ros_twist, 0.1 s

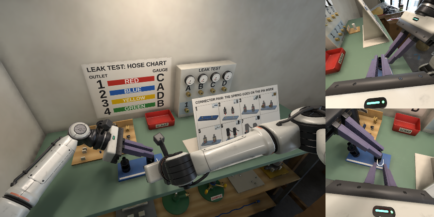R 508 -81 47, 61 11 -78, 16 -99 -1, 24. L 549 -61 82, -6 -86 -51, -100 7 0, 12. Base. Camera 156 -20 556, 80 -19 -56, -23 -97 0

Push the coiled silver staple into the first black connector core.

right_twist: {linear: {x: 0.021, y: -0.004, z: -0.003}, angular: {x: 0.00, y: 0.00, z: 0.00}}
right_gripper: {position: 0.018}
left_twist: {linear: {x: 0.000, y: 0.000, z: 0.000}, angular: {x: 0.00, y: 0.00, z: 0.00}}
left_gripper: {position: 0.008}
cmd_vel: {linear: {x: 0.000, y: 0.000}, angular: {z: 0.00}}
